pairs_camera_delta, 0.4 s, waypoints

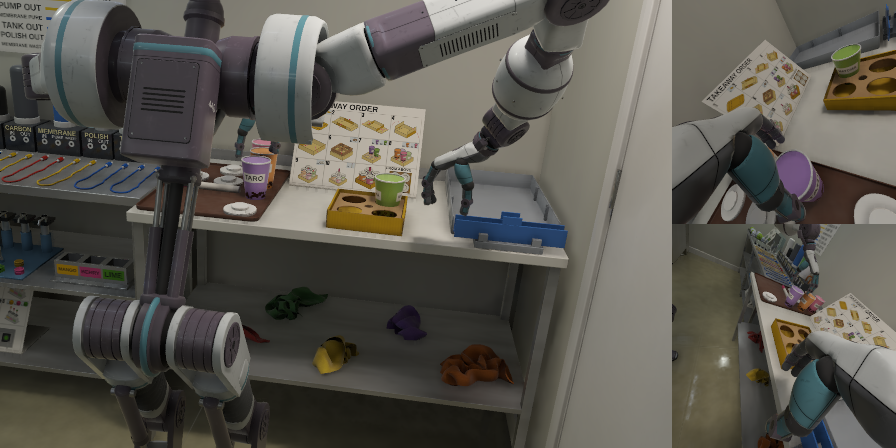R 278 -53 1627, -7 94 35, -73 -28 62, 82, tips 21 7 153, 30 109 155, 6 109 155. L -237 -224 1948, -7 93 36, -79 17 -59, 102, tips 21 3 153, 30 -119 155, 6 -120 155. Base. Camera 1452, 6 -93 -35

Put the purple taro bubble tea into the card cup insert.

R: position x=+0 y=+0 z=+0 grip=+1 thumb thumb_x=+0 thumb_y=+0 thumb_z=+0 index index_x=+0 index_y=+0 index_z=+0 middle middle_x=+0 middle_y=+0 middle_z=+0 | L: position x=-5 y=+48 z=+17 grip=-1 thumb thumb_x=+0 thumb_y=+0 thumb_z=+0 index index_x=+1 index_y=+0 index_z=+0 middle middle_x=+0 middle_y=+0 middle_z=+0 | base forward=+0 left=+0 turn_left=+0.0
